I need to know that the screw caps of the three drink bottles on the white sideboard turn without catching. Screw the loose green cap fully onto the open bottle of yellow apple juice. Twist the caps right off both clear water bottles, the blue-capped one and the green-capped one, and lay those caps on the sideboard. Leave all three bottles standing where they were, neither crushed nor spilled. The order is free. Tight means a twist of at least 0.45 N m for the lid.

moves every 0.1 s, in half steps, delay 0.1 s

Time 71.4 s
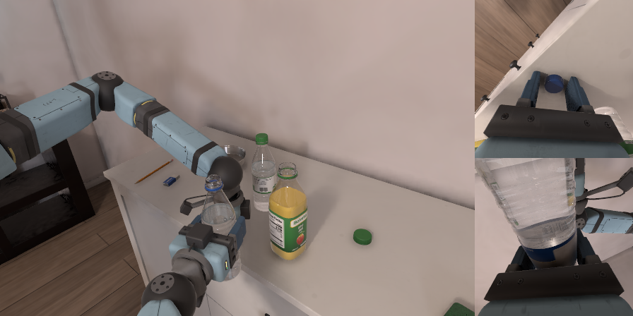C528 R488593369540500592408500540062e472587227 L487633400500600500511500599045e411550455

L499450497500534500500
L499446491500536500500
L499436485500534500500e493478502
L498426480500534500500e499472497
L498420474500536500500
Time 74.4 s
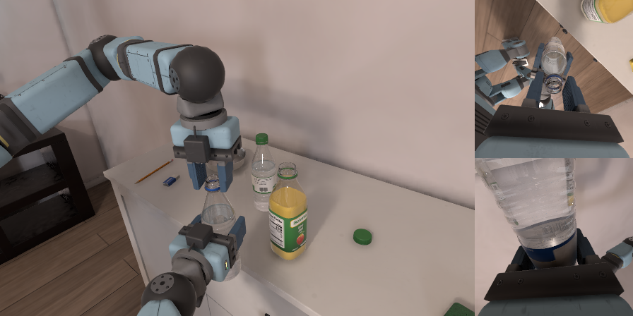C528 R488593369540500592408500540062e472587227 L485569364500600500596500472036e424527443

L500500500500498500496
hold
L500500500500500500496
hold
L498498499500500500496
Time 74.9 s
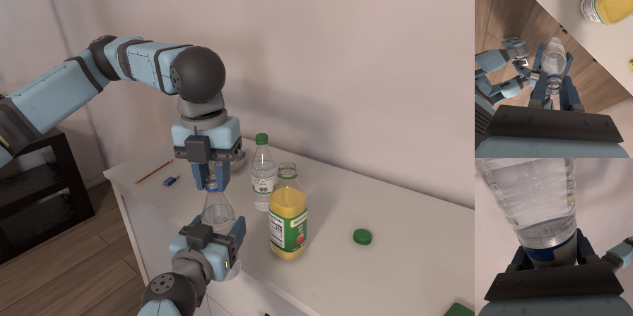C528 R488593369540500592408500540062e472587227 L486570364500600500596500472025e424527443

hold
R500498500500500500496
hold
hold
hold
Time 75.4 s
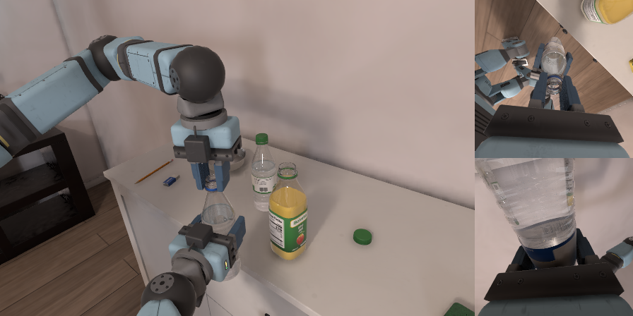C528 R488593369540500592408500540061e472587227 L485570364500600500596500472024e424527443

hold
R500500500500500500516
hold
hold
hold
